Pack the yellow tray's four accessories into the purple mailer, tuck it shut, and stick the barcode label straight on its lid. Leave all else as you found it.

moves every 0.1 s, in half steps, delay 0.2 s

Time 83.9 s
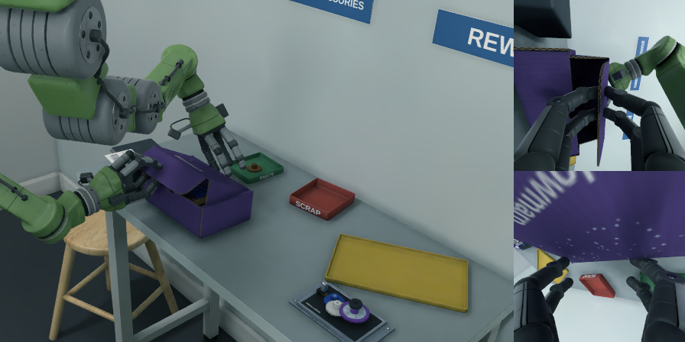C529 R491665558547585476471540587087t518449646i518553646m482551646r482449647e447603497 L451659541573485567490401490000t518512642i518497641m482497641r482512643e341631520

Ri500496500
Ri500496501
Ri500495501 L503502500
hold
R494502494496496501500i500495500 L504502501
R494502494492494500500i500494500 L504504501
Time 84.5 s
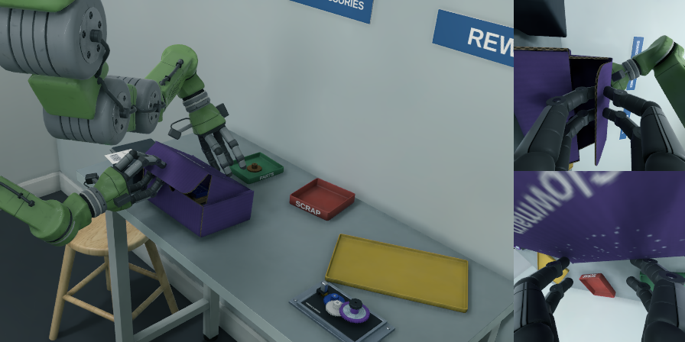C529 R491665558547585476472540587088t518449646i518553647m482551646r482449647e447603498 L453659543573482566487402487000t518512642i518496641m482496641r482512642e343632518

R493504496490494499500 L504506501
R493506493490496499500
R492506491493496499500i500493500 L506504503i500512494m500512494r500481490
R490508487493496499500 L506504503
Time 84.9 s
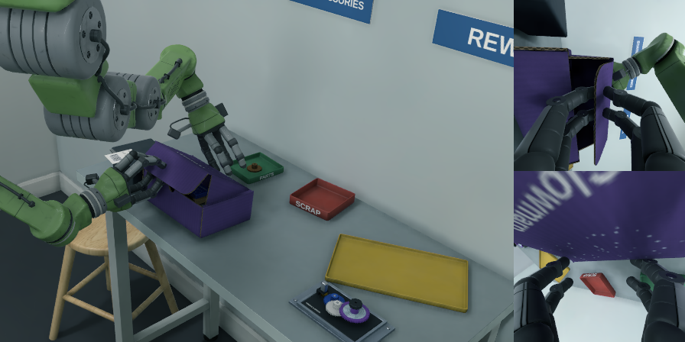C529 R491665558549583473472544585087t518449646i518553646m482551646r482449647e447601500 L453659543573482566487402487000t518511642i518496641m482496642r482512642e343632518

R489508486 L506504503
R489508486493496501500 L507504504499500501500m500514493
R489510486493496501500i500493501
R490510487493496501500 L507506504
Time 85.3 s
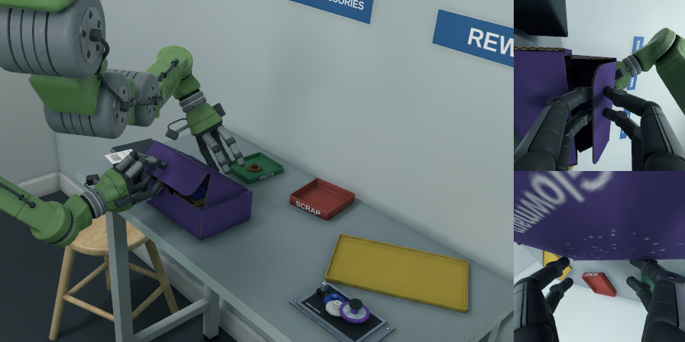C529 R490664557550582472472546584087t518449646i518552646m482551646r482449647e446601500 L453660543573481566486402487000t518511642i518495642m482495642r482513642e343632517

Ri500492501 Lt500491496i500515492m500516491
R492510486 L506504503
hold
Ri500491501
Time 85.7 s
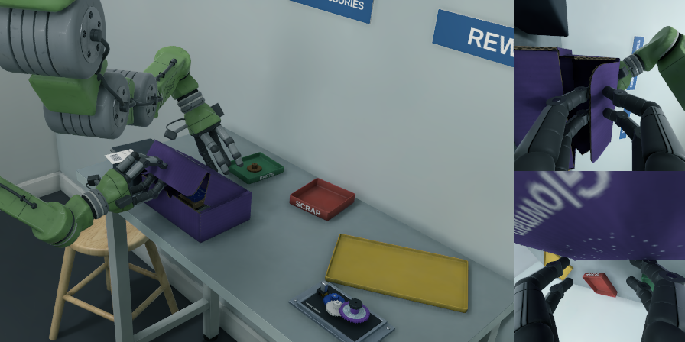C529 R489664557551581471473547584087t518449646i518552646m482551646r482449647e446601500 L453660543573481566486402487001t518511642i518494643m482494643r482513642e344632517

hold
Lt500492496i500516490m500517489r500480491
Ri500490501 L504504501496500504500t500493497i500514491m500516490r500482492
Ri500489500 L503504500490500513500t500495498i500512493m500513492r500484494
L500502500480498523500t500496499i500508496m500509495r500488496
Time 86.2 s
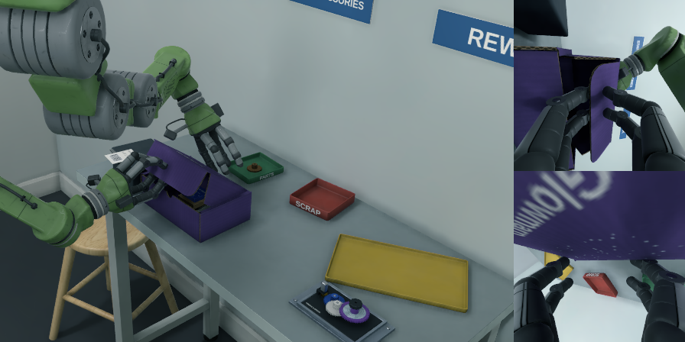C529 R489664557551581471473547584088t518449646i518553646m482551646r482449647e446602500 L453660543573481566486402487001t518512642i518495643m482494643r482514642e343632517

L500502500476498527500t500498499i500503498m500504498r500495499
Ri500488501 L500506500477500525500t500501500i500500499m500500499r500500501
L500506500479500524500i500501499m500501499r500501501
Ri500487501 L499506499480500523500
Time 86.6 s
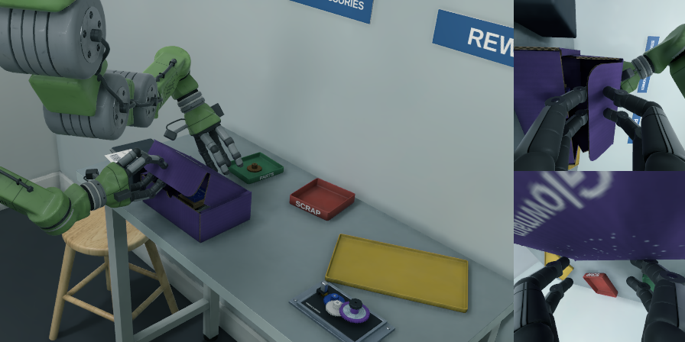C529 R489664557551581471473547584088t518449646i518553646m482551646r482449647e446602500 L453660543574500567500400500006t518512641i518491644m482491645r482514641e339630520

L500508500479500524500t500501501i500502498m500502498r500501501
R492512489i500486501 L500510500477500525500t500503502i500501498m500500498r500503502
L501508501474500528500t500511505i500491499m500491499r500510505
Ri500485501 L504508504473500530500t500515507i500486500m500486500r500515507
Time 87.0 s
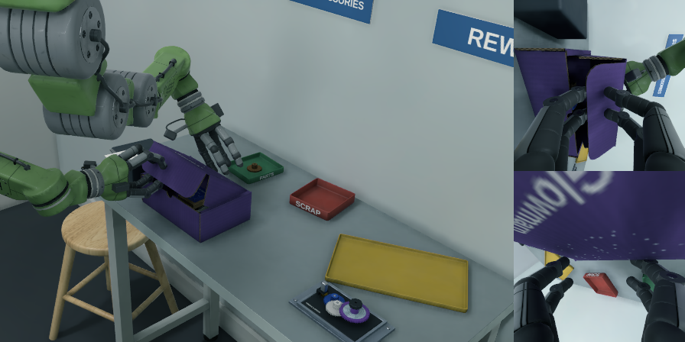C529 R489664557551581471474547584088t518449646i518553646m482551646r482449647e446601500 L452660542572518567514402512010t518514640i518488645m482487645r482516640e336627521

L507506507473500530500t500517507i500486500m500486500r500517507
L507500504473500530500t500514505m500491501r500514505
L506494503474500528500t500504502i500497501m500498501r500504503
L507494501476500527500t500493499i500506500m500506500r500493499
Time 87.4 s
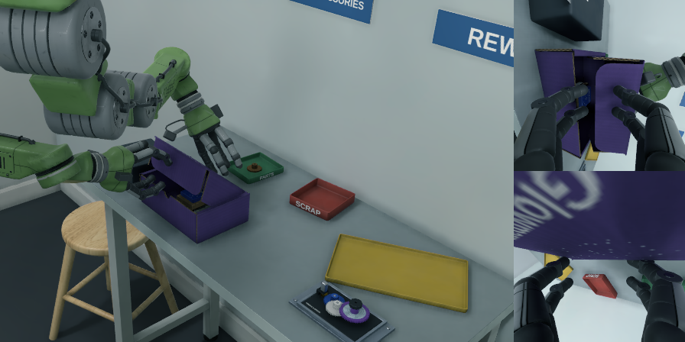C529 R489665557551581471473547584083t518449646i518548647m482551646r482449647e446602500 L453662543566543561532410528043t518532648i518472645m482472646r482532647e336626516

Ri500491500 L506498500483500517500t500483495i500518496m500518495r500478494
Ri500492500 Lt500476491i500529489m500529489r500469488
Ri500494500 Lt500486495i500520493m500520493r500478492
Ri500496500 L500500497t500513504i500485505m500485505r500513504
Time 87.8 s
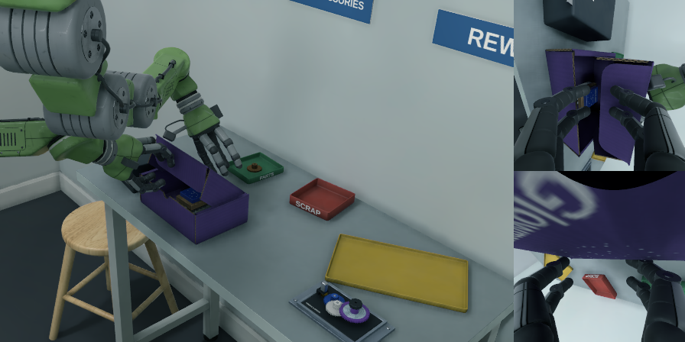C529 R489665557550581470472548583081t518449646i518546647m482551646r482449647e446602500 L453661544561557556542418538010t518514643i518488642m482489642r482513642e338626512

Ri500497500 Lt500522507i500478508
Ri500498500 Lt500523506
Ri500499500 Lt500517504
Ri500500501
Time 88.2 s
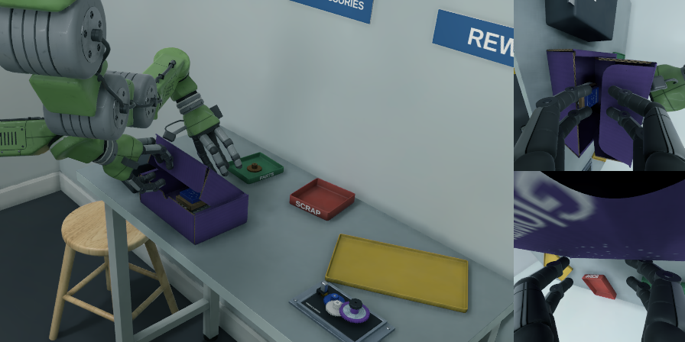C529 R489665556550581470472548583081t518449646i518546647m482551646r482449647e446602500 L453662543560557556542418539032t518524646i518476646m482476646r482524646e338626512

Ri500500501
Ri500501500
Ri500501500 Lt501507501
Ri500502500 Lt501506501
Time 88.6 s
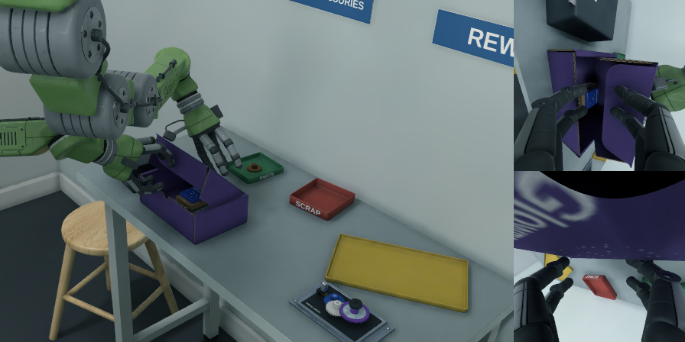C529 R489665556550581470472548583082t518449646i518547647m482551646r482449647e446602500 L453662543560557555542418539040t518529648i518474647m482474646r482526646e338626512

R496504490504500501500i500503500 L500500497500504500500
R496502487511504503500 L499506496500506500500t500501500i500502500m500502500r500499500
R496500484514506506500i500503500 L493510493t500495498i500504499m500504499r500496499
R496500484516508507500i500503500 L490514490500502503500t499487497i500513497m500513497r500488497
R497500489511506506500i500502499 L490520490499502504500t500483495i500521493m500521493r500479493
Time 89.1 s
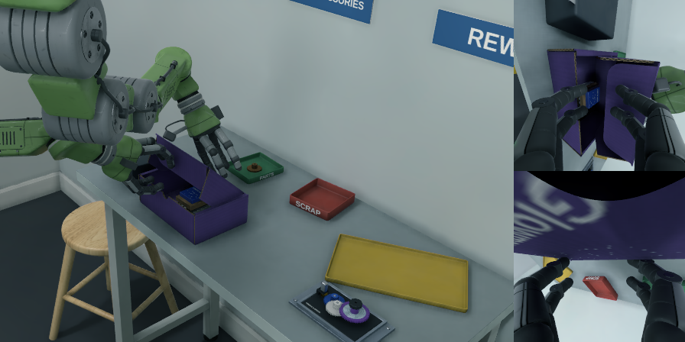C529 R488665555547584473474542587085t518450646i518550647m482551646r482449647e446604496 L453663543562557554543418538037t519528647i518476646m482476646r482525646e337626512

L492528489496502504500t500479492i500529487m500529487r500471487
Ri500500499 L492534489497500503500t500505503i500492503m500492503r500508503
Rt501498501i500499500 L490538490t500514506
Ri500499500 L493540493499500501500t500513506r500515506
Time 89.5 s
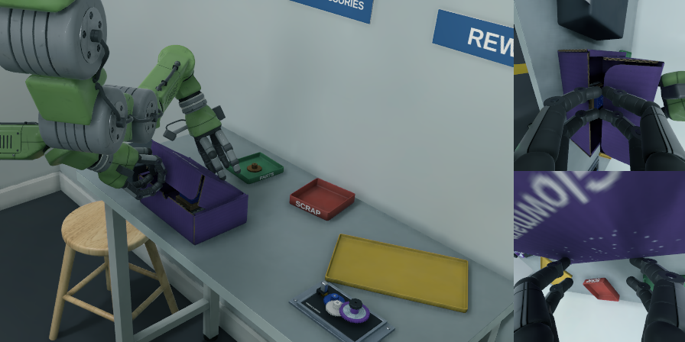C529 R488665554545586476475538589086t518450646i518552646m482551646r482449647e446606494 L451668541561560553545420539000t519510642i518495640m482493641r482507641e336626513

Rt501498500 L496544496497500503500t500508503i500487504m500488504
Rt501498500i500499500 L500526497497500503500t500503501i500496501m500496501
Lt500500499
Rt501499500i500499500 Lt500498499r500501500
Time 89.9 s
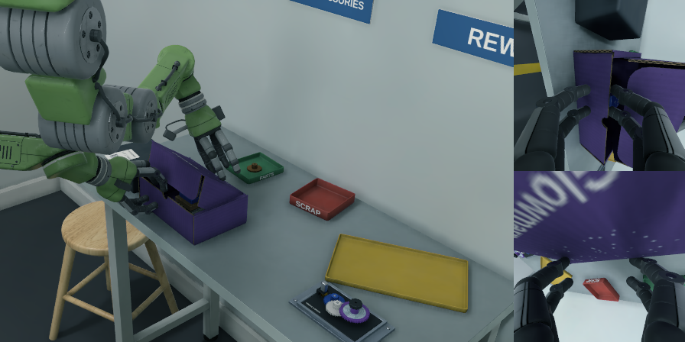C529 R488665554545586476475538589087t518449647i518552646m482551646r482449647e446606494 L450676540560561552546421540030t519524648i518478647m482478647r482521646e336626513

hold
R499500496501500501500i500498500
R499496496511498509500 L500500497
R499490496523496517500 Lr500501501
R496486493528492523500 Lt500498500
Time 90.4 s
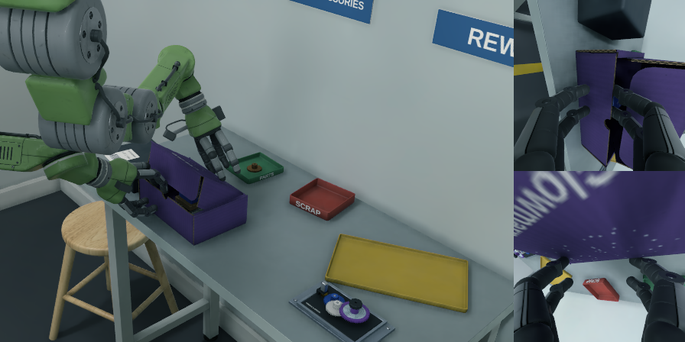C529 R488665554544587477475537589087t519448647i518551646m482551646r482449647e447607492 L450676540560561552546421540029t519523647i518478647m482478647r482522646e336626513

R494486491525488523500t500502500e509524449
R492490491521480521500i500501500e507520453 Lt500498499r500501500
R490492493518474518500e505518453
R489492491518470516500t500502500e502520453 Le500508500
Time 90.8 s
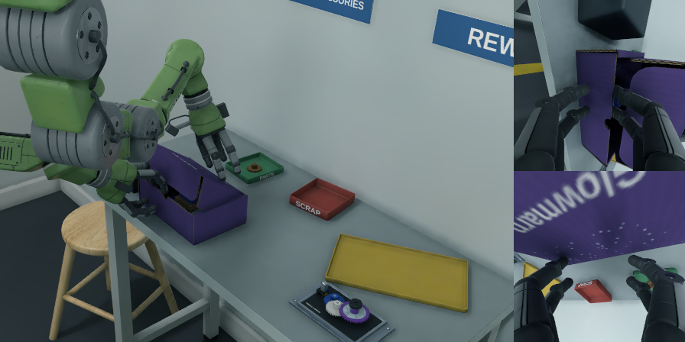C529 R487662554531595495464517592087t519448647i518550646m482551646r482449647e448612482 L450676540560561552546421540029t519523647i518478647m482478647r482522647e336626513

R487492490520470514500
R487492490518468513500 Lt499497499
R487492490517468511500t500502500
R489492489518468510500
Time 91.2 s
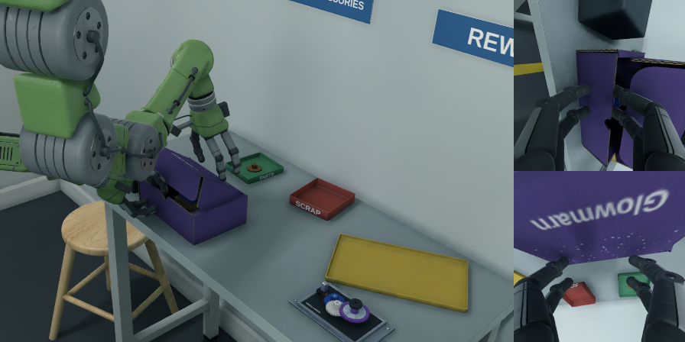C529 R484661554520597513445501583087t518448647i518551646m482551646r482449647e448616473 L450676540560561552547421540029t519523647i518478647m482478647r482522647e336627513

R489492486521468510500
R489492486520468509500
R490492484518468507500 Lt501497500
R490494484517466506500t501501500
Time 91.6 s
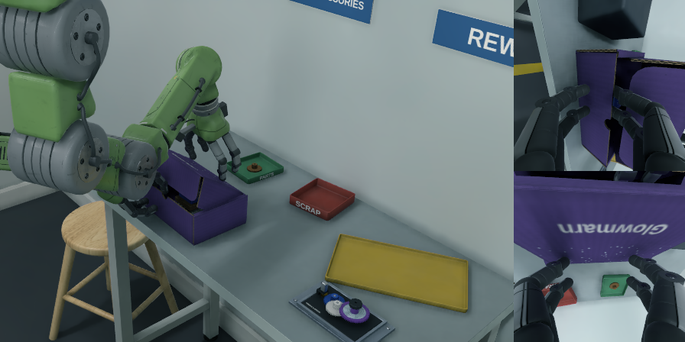C529 R482659552509595529428486568085t518450646i518551646m482551646r482449647e448620465 L450676540560561552547421540029t518523646i518478647m482478647r482522647e336627513

R490494484517466503500
R489500489509474497500t501500500 Lt500497499
R489508491497484491500t500499500 Lr500502500
R487512493490490487500
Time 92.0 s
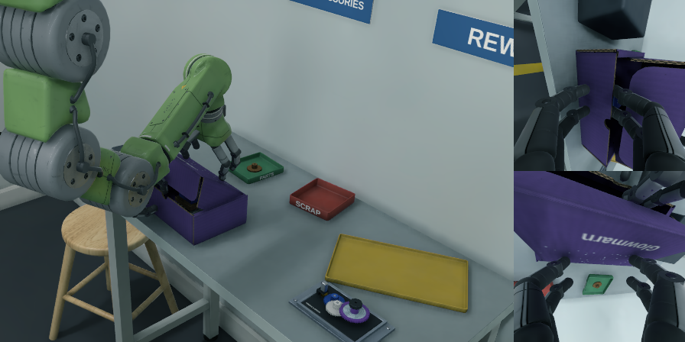C529 R480657550498592540415478547085t519450646i518551646m482551646r482449647e447622459 L450676540560561552547421540028t519522647i518478647m482478647r482521647e336627513

R487514493489492486500t499499500 L499498499
R490516493489494489500i500499501 L497486497r500504501
R492514494492496491500 L493472493
R493512493493498493500 L482466482t500499500r500505501
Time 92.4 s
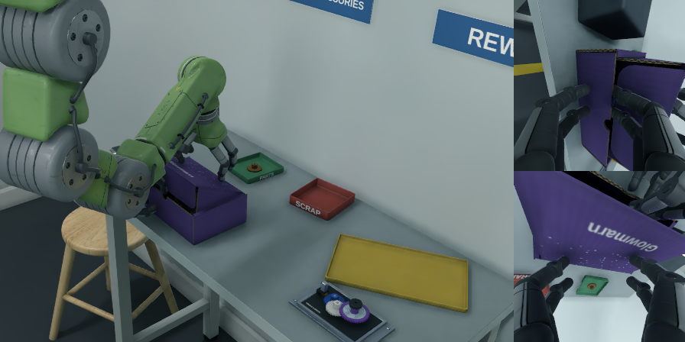C529 R478659549503593535410487542086t519449646i518552646m482551646r482449647e446622459 L449676540560562552547421540027t519521646i518478647m482478647r482520646e336627513

R493514493493498493500i500498500 L466468469
R493516496492498491500 L458468463t500502500r500505501
R493516496492498491500i500498500 L458462463t500502500r500501500
R493518496490498490500 L463452466r500498500
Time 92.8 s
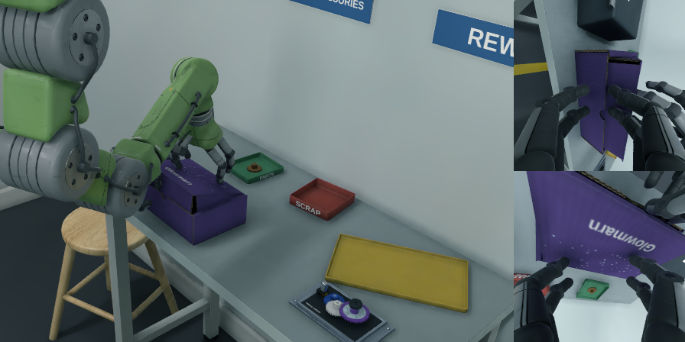C529 R477661548506595531409493541086t518449646i518552647m482551646r482449647e445621460 L445670536560561552547421540026t519520646i518478647m482478647r482524647e331623520

R493520496490500490500 L469444472
R496522496490500490500 L477444480
R497522497492500491500 L486450486
R499518496 L494468491
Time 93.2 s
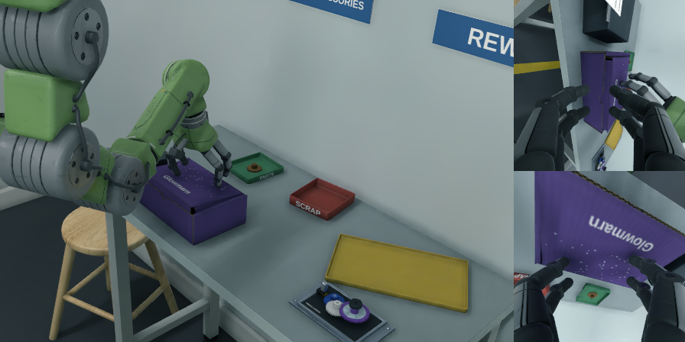C529 R475665548512596525409501541085t518449646i518551646m482551646r482449647e444621461 L437659530560562551546421540028t519522646i518478647m482478647r482523647e330619530

hold
hold
hold
hold
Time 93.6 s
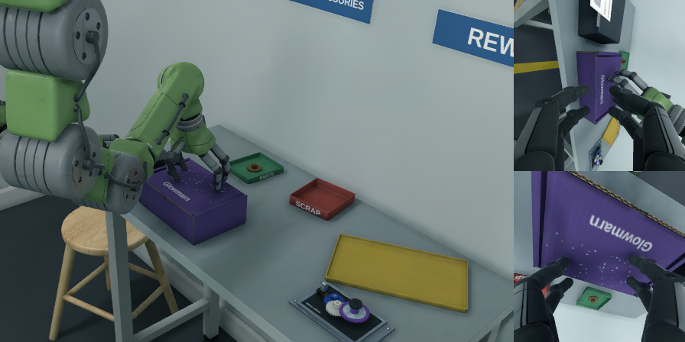C529 R475667548514596523409504540085t518449646i518551646m482551646r482449647e444622461 L436654529560562552547421540028t519522646i518478647m482478647r482522647e331619532

R500488497
R503472492i500499501
R516460473i500500501
R533464445i500501500
R546472421
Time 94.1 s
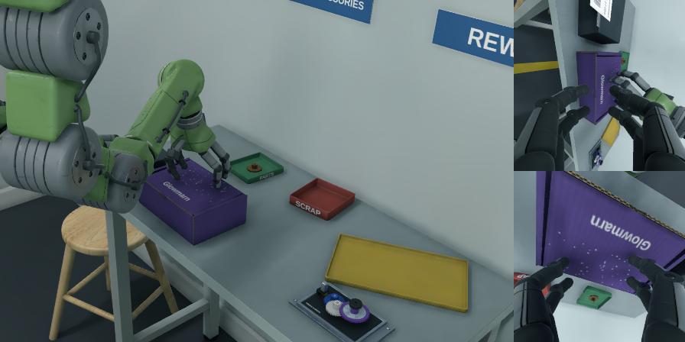C529 R476664547514596522409504540085t518449646i518550647m482551646r482449647e444621460 L436654529560562552547421540028t519522646i518478647m482478647r482522647e331619532

R554480410
R559486406
R560490404
R560492404
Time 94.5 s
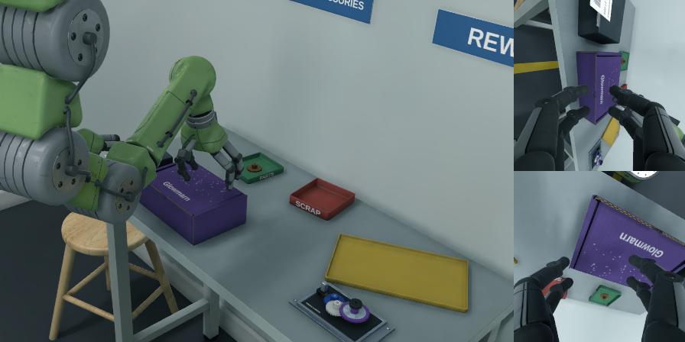C529 R485658531514596523409504540086t518449646i518551647m482551646r482449647e443621450 L436654529560562552547421540028t519522646i518478647m482478647r482522647e331619532

R560492407
R561492406e489490469
R561492406e489488474 Le501506501
R561492406
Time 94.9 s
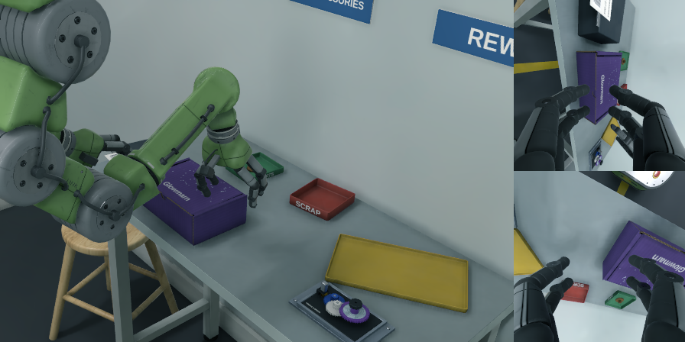C529 R497657512514596523408504540086t518449646i518551647m482551646r482449647e441621441 L436654529560562552547421540028t519522646i518478647m482478647r482522647e331618532

R561494406 L499500499
R561488406
R557490407
R553488414
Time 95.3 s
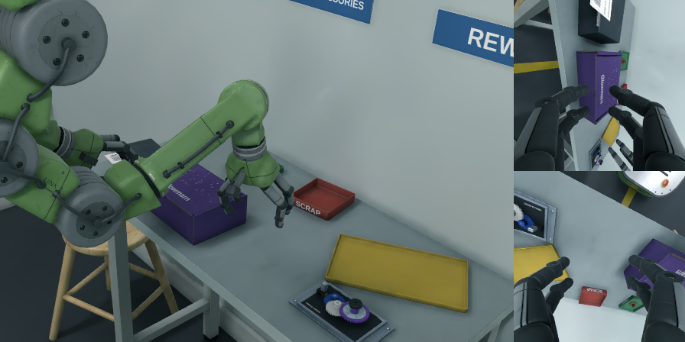C529 R510655493514596523408504540086t518449646i518551647m482551646r482449647e440619438 L436654528560561552547421540028t519522646i518478647m482478647r482522647e331619532

R546490427
R529492455
R510496482
hold
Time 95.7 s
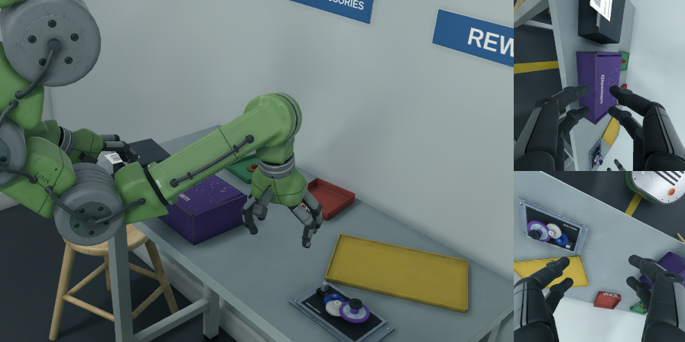C529 R520653476514596523409504540086t518449646i518551647m482551646r482449647e443617438 L436654528560561552547421540028t519522646i518478647m482478647r482522647e331619532

hold
hold
hold
R500500500
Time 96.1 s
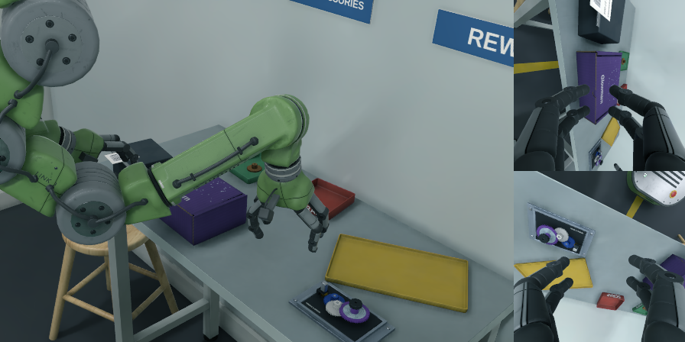C529 R521653475514596522409504540086t518449646i518551647m482551646r482449647e443617438 L436654529559562552547421540028t519522646i518478647m482478647r482522647e331619532

hold
hold
R499500501
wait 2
B500503500
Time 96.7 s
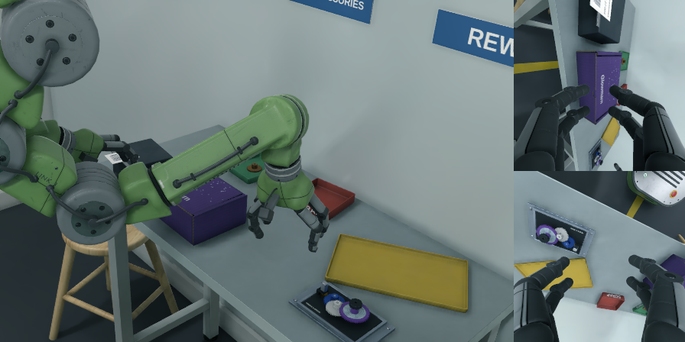C529 R521653476515596522409504540086t518449646i518551647m482551646r482449647e443617438 L436654528559562552547421540028t519522646i518478647m482478647r482522647e331619532

B500513500
B500528500
B500542499
B500551499
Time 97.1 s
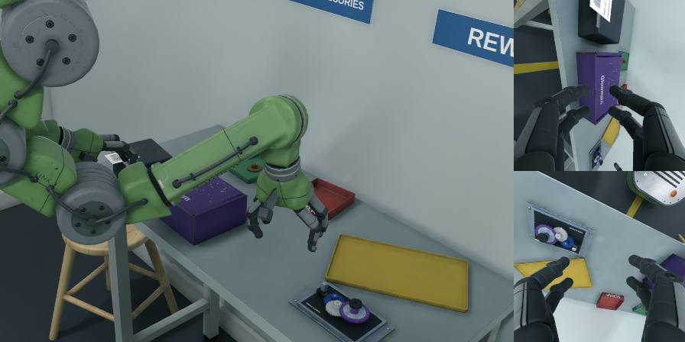C529 R519653478514596523409504540086t518449646i518551647m482551646r482449647e439617442 L434654531559561552547421540028t519522646i518478647m482478647r482522647e328619535

B500555499
B499555500
B499549500
B500539500
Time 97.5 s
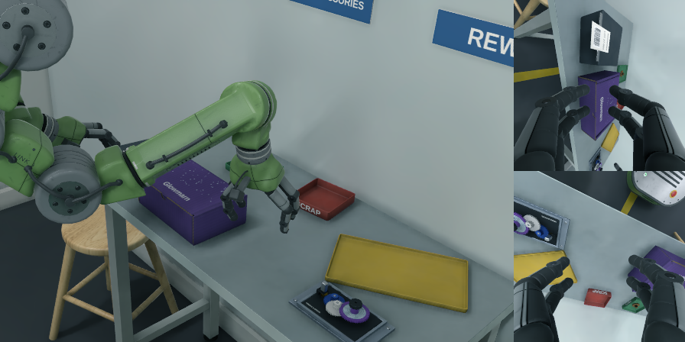C529 R504652494515596522409505541086t518449646i518551647m482551646r482449647e425617458 L420654547560562552547421540028t519522646i518478647m482478647r482522647e313619552

B500525499
B500511500
hold
hold
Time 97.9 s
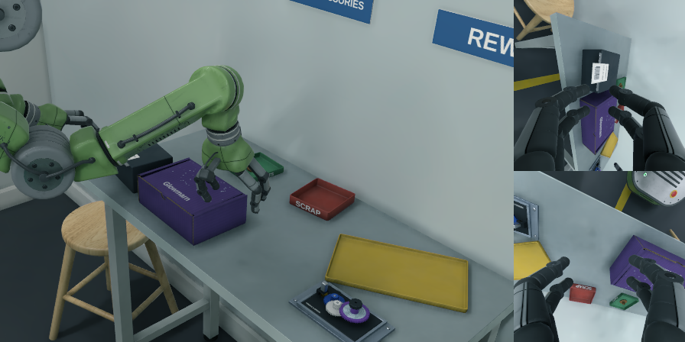C529 R494652505515596522409505541086t518449646i518551647m482551646r482449647e417617467 L410654558560562551547421540028t519522646i518478647m482478647r482522647e306620561

hold
hold
hold
hold
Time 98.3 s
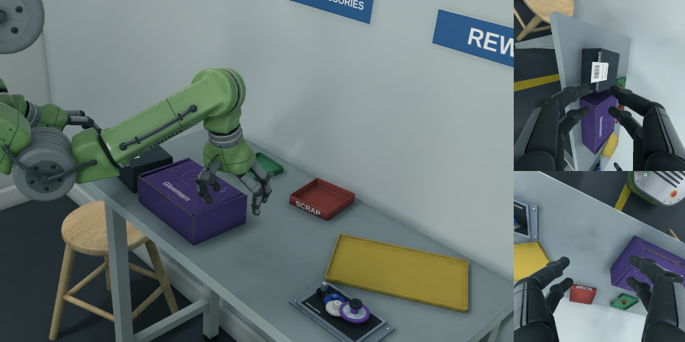C529 R496653504514596522409504541086t518449646i518551647m482551646r482449647e417617467 L412654557560561552547421540028t519522646i518478647m482478647r482522647e306619561

hold
hold
hold
hold
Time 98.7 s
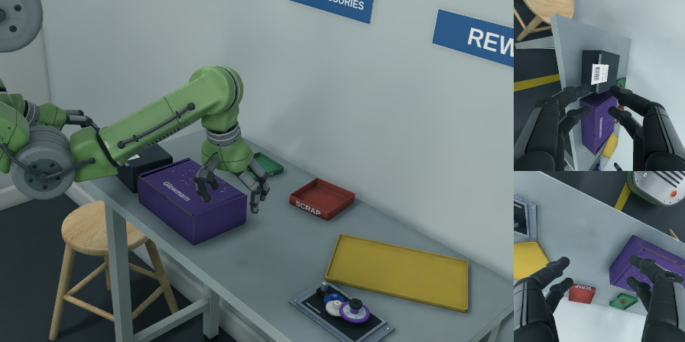C529 R495653505515596522409505541086t518449646i518551647m482551646r482449647e417617467 L411654558560561552547421540028t519522646i518478647m482478647r482522647e306619561

L499516510501502499500i500501499m500501499r500498499
L496532524504506496500t500494498i500509497m500510497r500490497
L489536528506512492500t500499500i500502500m500502500r500497500
L486532523509518489500t500497499i500505499m500505499r500494498
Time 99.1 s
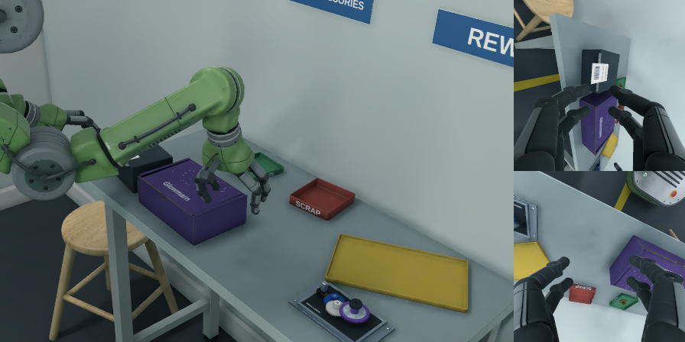C529 R495653504515596522409504541086t518449646i518551647m482551646r482449647e417617467 L411656559560561552547421539027t519521646i518479646m482479646r482521646e303619559

L496530518506514492500t500489497i500515495m500515495r500484494
L507528516t500500501i500501500m500501500r500499500
L508518509500502497500i500494502m500494502r500507503
hold
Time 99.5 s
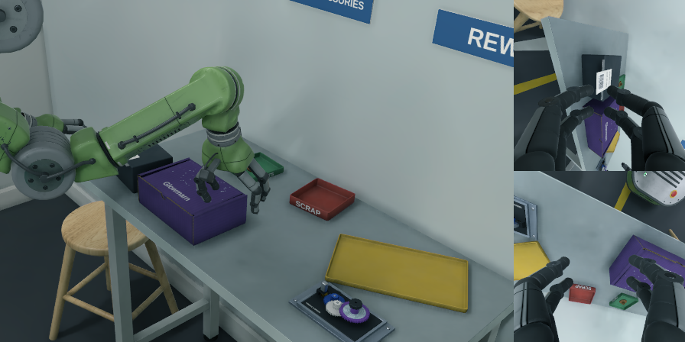C529 R495653505515596522409505541086t518449646i518551647m482551646r482449647e417617467 L410663564568555548545416531007t519513644i518490643m482490643r482509643e295616553

L500500500i500495502
Lm500498501
hold
hold
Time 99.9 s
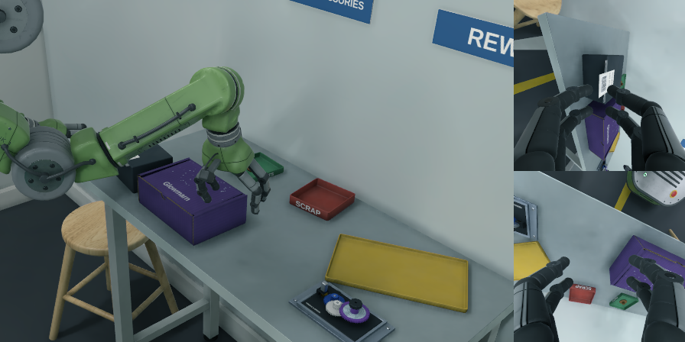C529 R495653504515596522409504541086t518449646i518551647m482551646r482449647e417617467 L411664564569554548545416531022t519519646i518481646m482482646r482518647e294616551

hold
hold
L500500500
hold
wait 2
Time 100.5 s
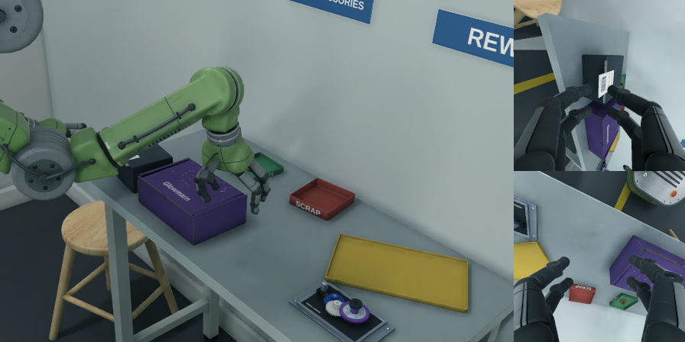C529 R495653505515596522409504541086t518449646i518551647m482551646r482449647e417617467 L411664565569554548545416531022t519519647i518481647m482481647r482519647e294616551

L510512510
L521524518
L527530524500502500500
L527526521
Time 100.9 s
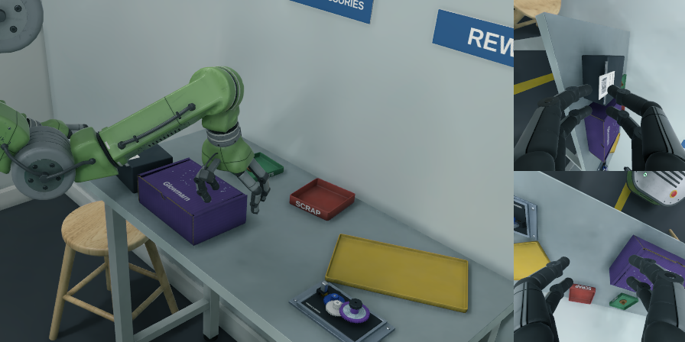C529 R495653505515596522409505541086t518449646i518551647m482551646r482449647e417617467 L413667567569554548545416531022t519519647i518481647m482481647r482519647e295618546

L525518520
L521510516
L513502510
hold
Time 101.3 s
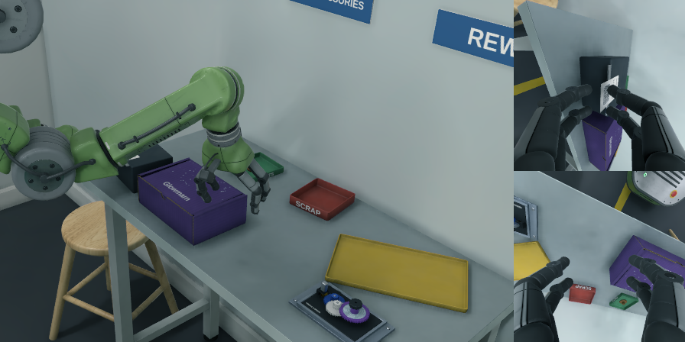C529 R495653504515596522409504541086t518449646i518551647m482551646r482449647e417617467 L419671571569554547545416531022t519519647i518481647m482481647r482519647e300621537

hold
Lt500497500i500503500m500503500r500497500
Lt500495500i500505500m500505500r500495500
L500500500t500495500i500505500m500505500r500495500
Lt500495500i500505500m500505500r500495500
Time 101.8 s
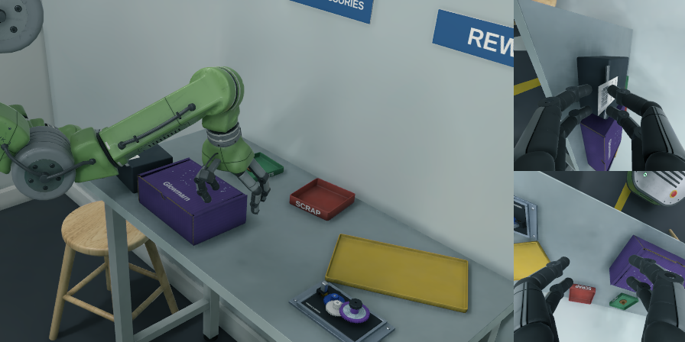C529 R495653505515596522409504541086t518449646i518551647m482551646r482449647e417617467 L419671571569554547545416531019t519517647i518482647m482482647r482518647e300622536

Lt500495500i500505500m500505500r500495500
Lt500495500i500505500m500505500r500495500
Lt500495500i500505500m500505500r500495500
Lt500495500i500505500m500505500r500495500
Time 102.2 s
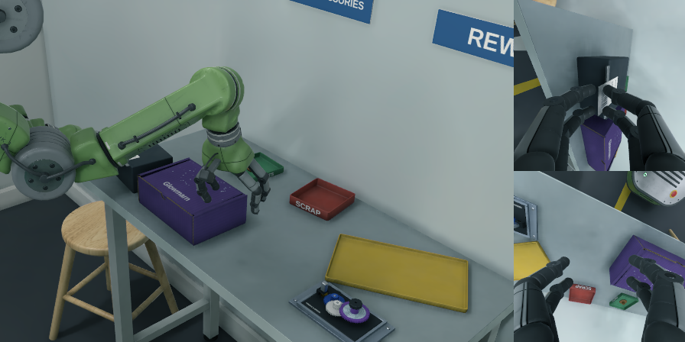C529 R495653505515596522409504541086t518449646i518551647m482551646r482449647e417617467 L419671571569554547545416531006t519510647i518488647m482488647r482511647e300622536

Lt499500500i500506500m500506500r500495500
Lt500497498i500505497m500505497r500495497
Lt500496497i500506496m500506496r500494496
Lt500495498i500504497m500505497
